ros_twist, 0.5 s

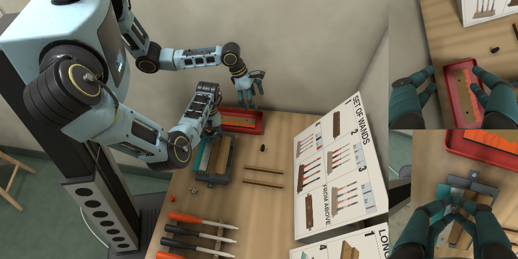R 347 76 67, 0 0 -100, 100 -6 0, 0, tips 18 -7 130, 19 5 130, -19 8 130, -19 -5 130. L 544 190 130, 43 -14 -89, -53 -84 -12, 66, tips 19 41 131, 19 -41 131, -19 -41 131, -19 41 131. Base. Camera 276 -602 837, 1 69 -73, 99 -10 -7

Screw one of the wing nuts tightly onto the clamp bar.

right_twist: {linear: {x: 0.001, y: 0.000, z: 0.000}, angular: {x: 0.00, y: -0.01, z: -0.75}}
right_gripper: {position: 0.000}
right_thumb: {thumb_x: 0.000, thumb_y: 0.000, thumb_z: 0.000}
right_index: {index_x: 0.000, index_y: 0.000, index_z: 0.000}
right_middle: {middle_x: 0.000, middle_y: 0.000, middle_z: 0.000}
right_ring: {ring_x: 0.000, ring_y: 0.000, ring_z: 0.000}
left_twist: {linear: {x: 0.000, y: 0.000, z: 0.000}, angular: {x: 0.00, y: 0.00, z: 0.00}}
left_gripper: {position: 0.066}
left_thumb: {thumb_x: 0.000, thumb_y: 0.000, thumb_z: 0.000}
left_index: {index_x: 0.000, index_y: 0.000, index_z: 0.000}
left_middle: {middle_x: 0.000, middle_y: 0.000, middle_z: 0.000}
left_ring: {ring_x: 0.000, ring_y: 0.000, ring_z: 0.000}
cmd_vel: {linear: {x: 0.000, y: 0.000}, angular: {z: 0.000}}
